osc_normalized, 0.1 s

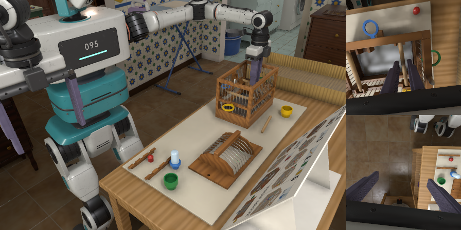R 420 -260 319, 0 0 -100, 0 100 0, 128. L 400 581 123, 0 0 -100, -12 99 0, 21. Base. Camera 968 -373 670, -64 54 -55, 67 74 -5

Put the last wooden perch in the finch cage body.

[0.000, 0.000, 0.000, 0.000, 0.000, 0.000, -1.00, 0.003, -0.001, 0.102, 0.000, 0.000, 0.000, 0.68, 0.000, 0.000, 0.000]
